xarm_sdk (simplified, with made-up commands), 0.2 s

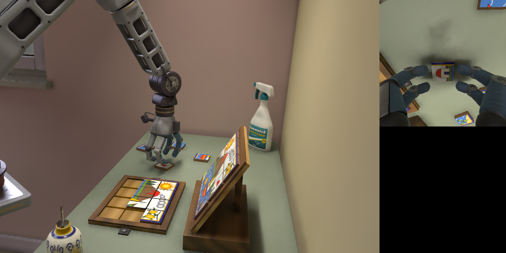R 826 -94 801, 0 -1 -100, 97 24 0, 50, tips 19 -33 132, 18 33 132, -18 33 132, -18 -33 132. Base. Camera 142 -841 1242, 69 65 -31, 69 -72 4
arm.set_servo_cartesian([825.8, -93.6, 801.4, -179.8, 0.4, 104.2])
arm.set_gripper_position(337)
arm.move_thumb(18.5, -32.8, 132.0)
arm.move_index(18.4, 33.2, 132.4)
arm.move_middle(-18.4, 32.9, 132.4)
arm.move_ring(-18.4, -33.1, 132.4)
base.move(0.0, 0.0, 0.0)

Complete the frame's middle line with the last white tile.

arm.set_servo_cartesian([826.1, -94.2, 798.4, -180.0, 0.1, 104.0])
arm.set_gripper_position(339)
arm.move_thumb(18.5, -32.1, 131.5)
arm.move_index(18.4, 33.5, 132.5)
arm.move_middle(-18.4, 33.1, 132.0)
arm.move_ring(-18.4, -33.1, 132.0)
base.move(0.1, -0.1, 0.0)
